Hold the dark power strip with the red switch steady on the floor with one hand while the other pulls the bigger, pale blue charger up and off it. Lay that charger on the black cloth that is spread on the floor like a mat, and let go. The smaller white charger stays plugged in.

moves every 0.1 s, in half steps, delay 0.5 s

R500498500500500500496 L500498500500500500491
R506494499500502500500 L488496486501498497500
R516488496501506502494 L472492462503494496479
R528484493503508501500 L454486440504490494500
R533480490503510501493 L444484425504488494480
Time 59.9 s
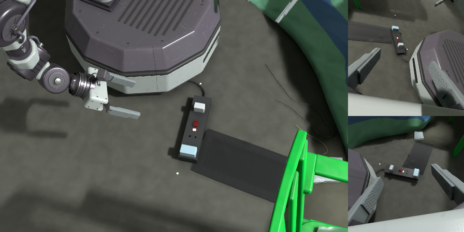C561 R471776414583556506516486402104e410674403 L565772489440554441424486564104e590683571

R539478489504512503500 L438482417504486491500
R544474489504514504490 L437482415504484491480
R551470486505514502500 L436480413504484491500
R551468486505516502490 L436482413505486493481
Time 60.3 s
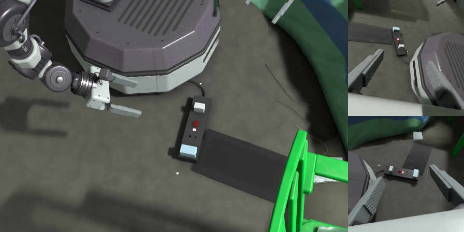C561 R473775413583556504513487402095e411673402 L562771484442556440422486562086e590683571

R553468485506516504500 L436482413505486493500
R554468486506516504490 L436482413506486490479
R555468486505516502500 L436480413506484490500
R552470487504516503490 L436480413504484491481
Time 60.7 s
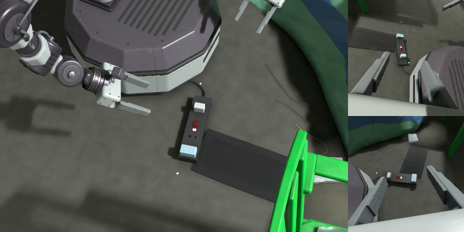C561 R482770411582558498505490401081e413670399 L549768467452561437416489553061e589686564

R549470486504516503500 L437482415504484491500e464504402
R549470486506514504493 L436480413504486491481
R543474487505512502500 L437480415506486490500
R538476490504512503497 L441480418504486491486
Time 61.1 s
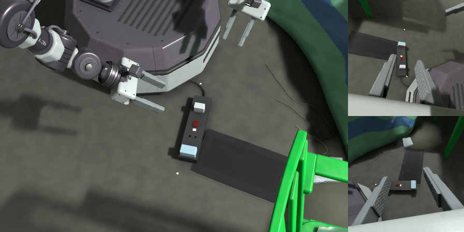C561 R493764407580560491493495400067e416666396 L536764448462566435410492544035e586690550

R530480494504510503500 L445482427504486491500
R526482494503508501500 L453484438504488494500
R518486495 L468488458503492496500
R509492500500502500500 L484494481
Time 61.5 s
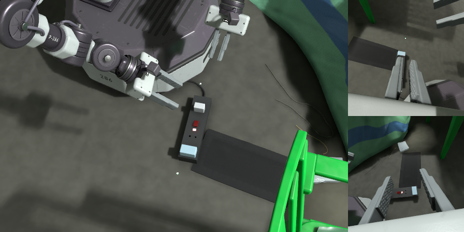C561 R503759404577562485483498402055e419664394 L523761430473571434406496534010e578691530

R503496501
hold
hold
hold
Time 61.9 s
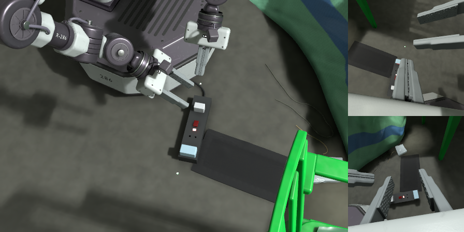C561 R509755403575563481476500403052e421663393 L513758416483574435403499525000e567690511

hold
hold
L501496502
hold
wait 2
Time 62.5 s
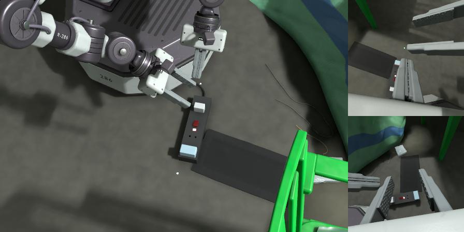C561 R510755402575563481476500403052e421664393 L512758415483574435403500524000e564690509

R499500503 L498500501
R499506503e500508500 L498506501e498508496
R500514500e502516499 L498516501e498518496
R500522500e502524499 L501524502e499526498
R501530502e502532499 L501532502e499534498
R499538503e500542500 L501540502e499542498
R498548501e498550501 L498546501e497548499
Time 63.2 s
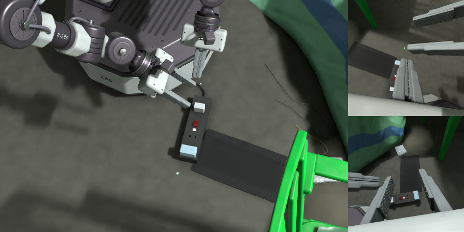C561 R510755403575563481476500403052e421664393 L512757415483574435403500524000e564690509

R498554501e497556504 L500552500e496550500
R500550500e499552503 L500550500e496548500
R500546500e499550503 L499548503e497546499
R500542500e500546500 L499542503e497544499
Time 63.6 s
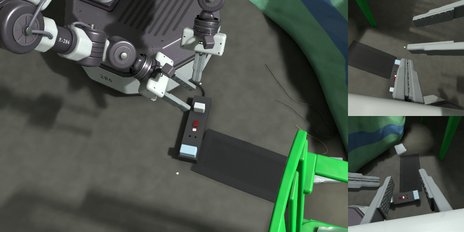C561 R510760403575563481476500403052e421669393 L512762415483574435403500524000e564695509

R499540503e500542500 L499538503e499542498
R501540502e500542500 L500540500e499544498
R498542501e500546500 L500544500e499546498
R498544501e500546500 L500546500e497546499
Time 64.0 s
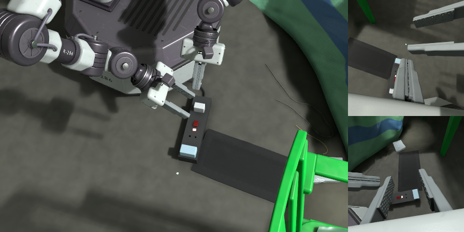C561 R510770403575563481476500403052e421679393 L512773414483574435403500524000e564705509

R498542501e500544500 L499542503e497544499
R501540502e500542500 L499538503e499542498
R501542502e500544500 L500540500e499544498
R500542500e502544499 L500542500e499544498
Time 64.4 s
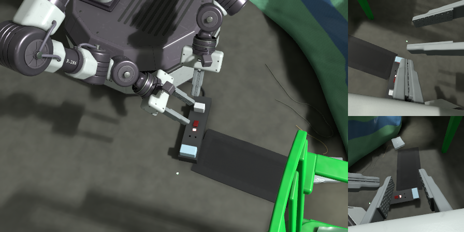C561 R510779403575563481476500403052e421688393 L512782415484574435403500524000e564714509

R500540500e502542499 L500540500e499544498
R500540500e500544500 L501542502e499544498
R498544501e498548501 L501546502e497546499
R498542501e500544500 L500544500e497544499
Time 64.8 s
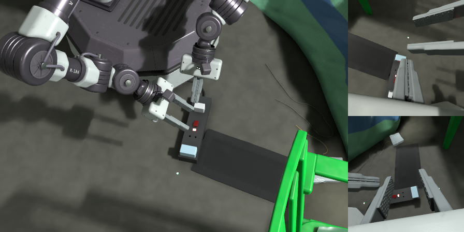C561 R510789403575563481476500403052e421697393 L512791415483574435403500524000e564723509

R500538500e502542499 L498538501e499542498
R500540500e500544500 L498538501e499544498
R501542502e500546500 L500542500e499546498
R501544502e500548500 L500546500e497546499
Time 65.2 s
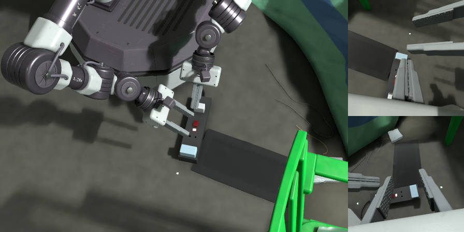C561 R510797403575563481476500403052e421707393 L512800415483574435403500524000e564732509

R500544500e500546500 L500544500e497544499
R500542500e500544500 L501540502e499542498
R498540501e500542500 L501538502e500542500
R498538501e500542500 L500540500e499542498
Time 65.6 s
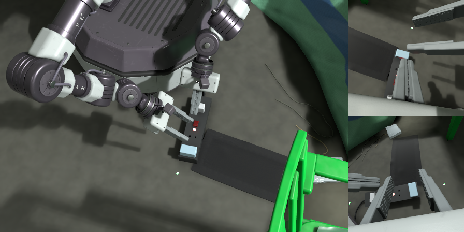C561 R510806403575563481476500403052e421715393 L512809415483574435403500524000e564741509

R498542501e500544500 L498542501e497546499
R500542500e500544500 L500542500e499544498
R502538499e502542499 L501540502e500544500
R500532500e503536496 L500532500e501540497
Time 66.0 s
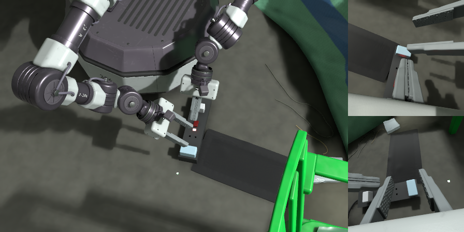C561 R510816403575563481476500403052e421725393 L512818415483574435403500524000e564750509

R500526500e503530496 L500526500e501534497
R500518500e501520497 L500516500e501522497
L500508500e499512498
hold
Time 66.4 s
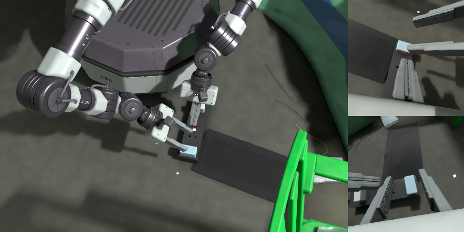C561 R510825403575563481476500403052e421733393 L512827415483574435403500524000e564759509

hold
R501502502 L500502500
R506516499 L500520496
R513528498 L501538493
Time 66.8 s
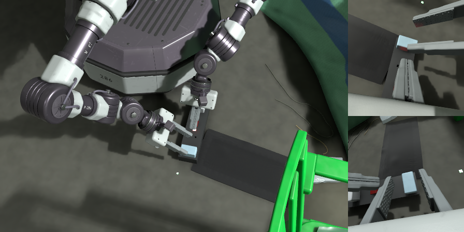C561 R510830403575563481476500403052e421739392 L512833415483574435403500524000e564766509

R514538497 L501546493
R513540498 L499544494
R510536497 L498540496
R504532500 L500534500
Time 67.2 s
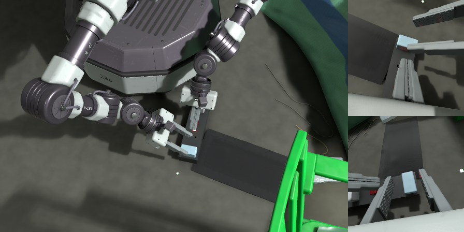C561 R510831403575563481476500403052e421740392 L512834415483574435403500524000e564766509

R502518499 L501518502
hold
L501508502
R500498500500500500460 L501508502502500499500
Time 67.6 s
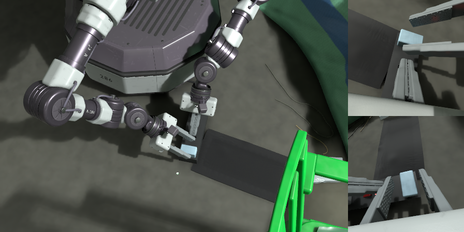C561 R513838402575563481476500403052e420748395 L512842413483574435403500524000e561770508

R500498500500500500460
R500498500500500500460
R500500500500500500460
R500500500500500500462
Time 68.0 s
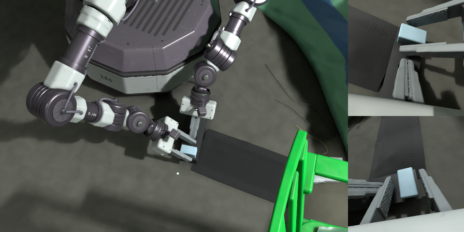C561 R514842402575563481476500403052e420752397 L512846413483574434403500524000e559772509

hold
hold
hold
hold
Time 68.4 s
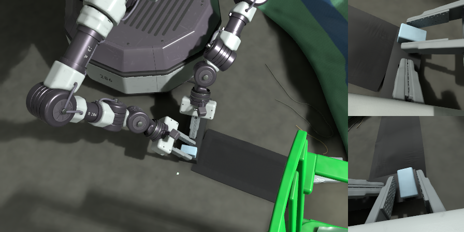C561 R514842402575563481476500403038e420752397 L512846413484574435403500524000e559772508

hold
L501518502
R499498503 L501526502
R499494503 L501528502
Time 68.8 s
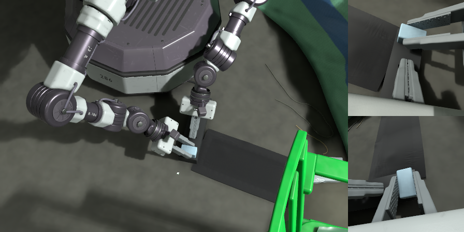C561 R514842402575563481476500403029e420752397 L512846413484574435403500524000e559772508

R499490503
R499482503
R499472503
R502462504 L504530503
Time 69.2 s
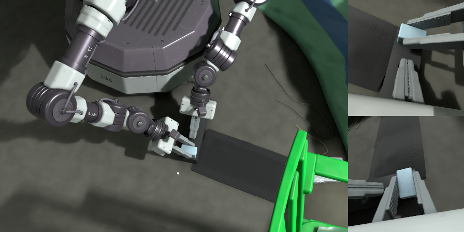C561 R514842402575563481476499403029e420752397 L512846413484574434403500524000e559772508

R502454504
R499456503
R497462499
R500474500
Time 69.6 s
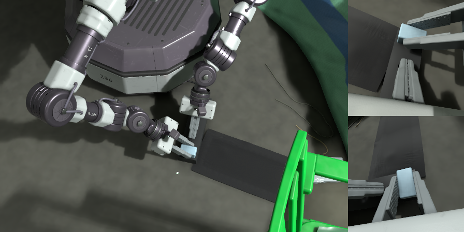C561 R513842402574564480475499403029e420752397 L512846413483573434403500525000e559772509

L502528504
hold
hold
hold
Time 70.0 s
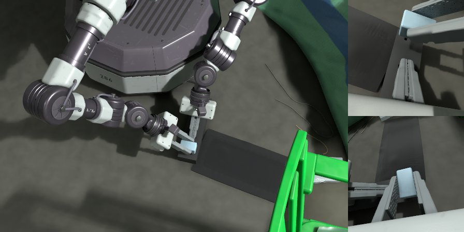C561 R513834402575563481476500403030e421745394 L512846413483573434403500525000e559772509

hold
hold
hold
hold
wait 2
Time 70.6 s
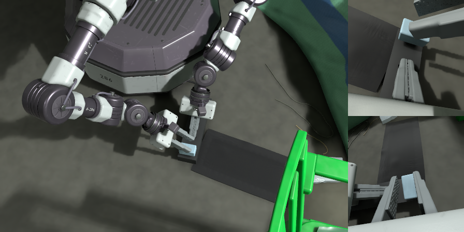C561 R513832402575563481476500403030e421742393 L512846413483573434403500525000e559772509

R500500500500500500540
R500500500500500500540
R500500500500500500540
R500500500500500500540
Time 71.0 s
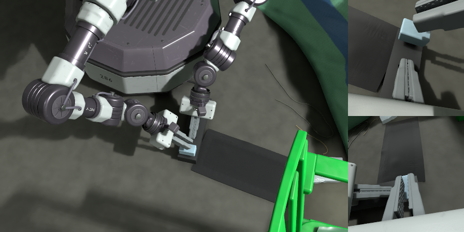C561 R513832402575563481476500403006e421742393 L512846413483573434403500524000e559772509

R500500500500500500540
hold
hold
hold
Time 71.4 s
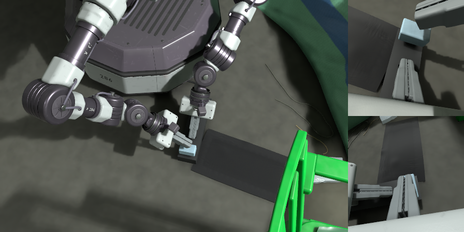C561 R513832402575563481476500403004e421742393 L512846413483573434403500524000e559772509

hold
hold
R500506500501500502500
R500522500501500506500
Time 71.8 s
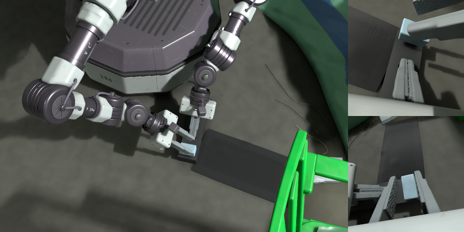C561 R513832402575563481476500403039e421742393 L512846413483573434403500524000e559772509

R502534499502502508500
R500536500
R500528500502500504500
R500516500
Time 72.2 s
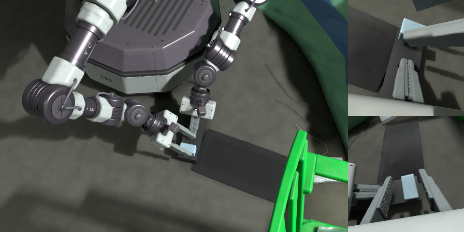C561 R513832402575563481476500403052e421742393 L512846413483573434403500524000e559772509

R500504500
hold
R500498500500500500460
R500500500500500500460
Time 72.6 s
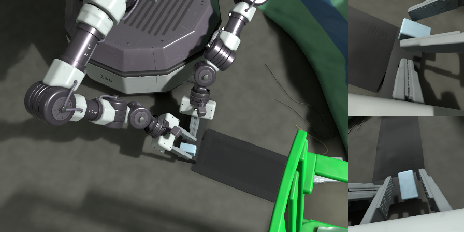C561 R513838402573566481475500403052e421747394 L512846413483573434403500524000e559772509

R500500500500500500460
R500500500500500500460
R500500500500500500461
hold
hold
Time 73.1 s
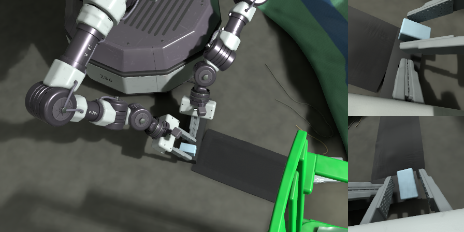C561 R513839402572567482475500403052e421748395 L512846413483573434403500524000e559772509

hold
hold
hold
hold
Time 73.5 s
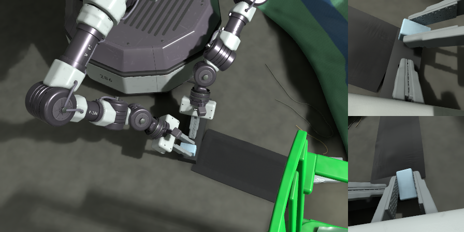C561 R513840402572567482475500403030e421748395 L512846413483573434403500524000e559772509

hold
R500496500
R500492500
R500488500
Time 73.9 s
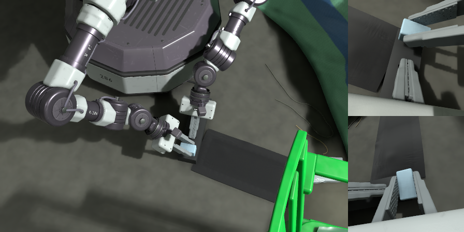C561 R513840402572567482475500403029e421748395 L512846413483573434403500524000e559772509

R500486500
R500484500
R499480503
R499476503
R500474500
R500482500
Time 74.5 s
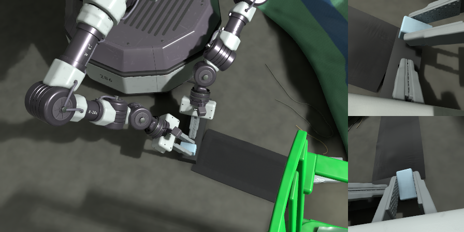C561 R513838402572567482475500403029e421747394 L512846413483573434403500524000e559772509

hold
hold
hold
hold
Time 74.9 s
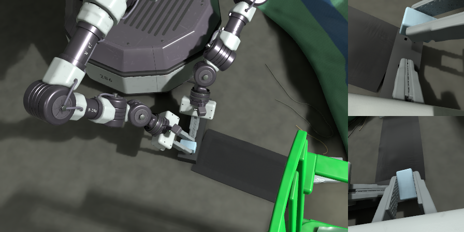C561 R513834402572567482475500403029e422743393 L512846413483573434403500524000e559772509

hold
R501500497
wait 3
R513504500501500506500 L504504503
R526508498504500516500 L504476504504500498510
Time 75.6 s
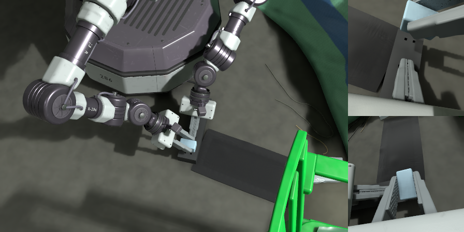C561 R513832402572567482475500403029e422741392 L512846413483573434403500524000e559772509

R539508498507500523500 L510448511502502499500
R545506495508500529500 L515430521500506500529
R548508494507500532500 L531446540498512501500
R547510492507500532500 L542464557498518501532
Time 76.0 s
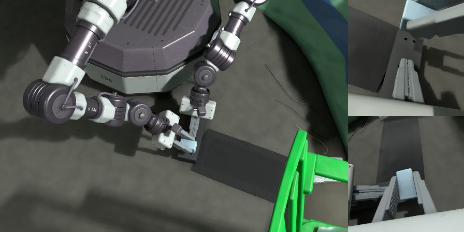C561 R513832402572567482475500403029e422741392 L512846413483573434403500524000e559772509

R547512492508500534500 L548476565498520501500
R550512493509500536500 L547478562498518501524
R548510494510500538500 L539482552498516501500
R543512496509500536500e633538498 L530486541498512501500
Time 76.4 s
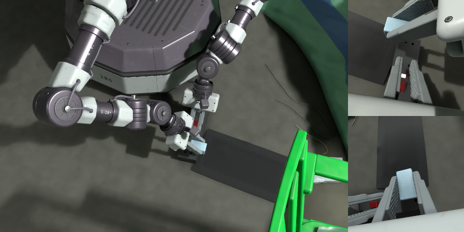C561 R522835401560579485475500403029e426744391 L514836416482574435404500527020e564768510

R535518498505498529500e607518500 L517492525498508501500
R529528499503498519500e577506502
R517538498e542504503
R513542498501500502500e518508504
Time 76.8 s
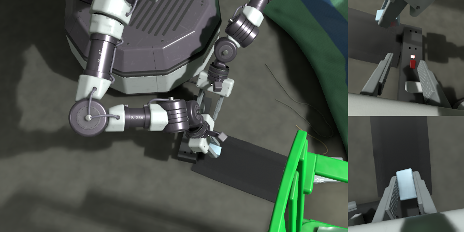C561 R533837399540591490475500403029e443758390 L523831429474573437408500539056e577762521

R504538500
R500526500
R498514501
hold
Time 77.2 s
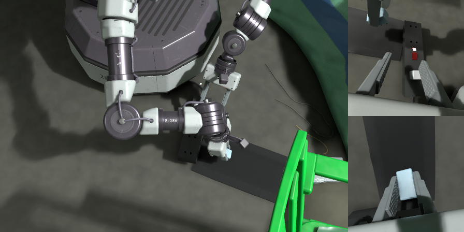C561 R540841398524597493475500403029e464763390 L526830433470572438410500543058e582759527

R500500500
hold
hold
R500500500500500500532
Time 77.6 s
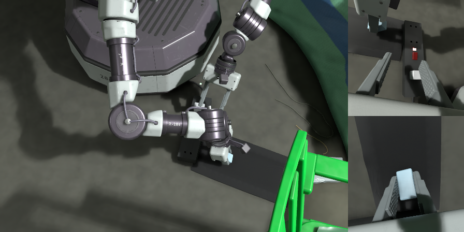C561 R541848398524597494475500403029e467764391 L526830433470572438410500543058e582759527

hold
hold
hold
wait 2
R500488500
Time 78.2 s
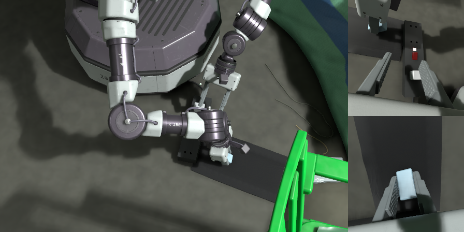C561 R541849398524597494475500403031e466765391 L526830433470572438410500543058e582759527

R498464501
R495442503498500496500
R486436503495500485500
R478438505492500475500
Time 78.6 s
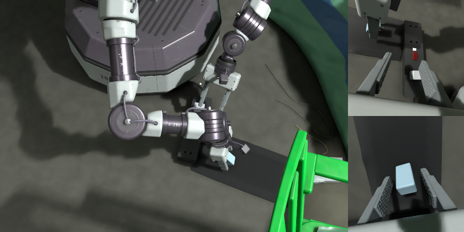C561 R541849398524597494475500403061e466765391 L526830433470572438410500543058e582759527

R470440506491500469500
R471442508493500468500
R473452509495500471500
R481464507496500479500
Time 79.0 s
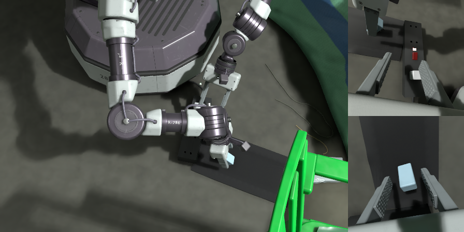C561 R540843398525597494475500403061e466762390 L526830433470572438410500543058e582759527

R490480503
hold
hold
hold
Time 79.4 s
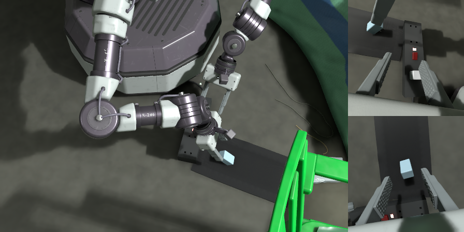C561 R535831399543589488475499403061e448753387 L526830433470572438410500543058e582759527

hold
hold
hold
hold
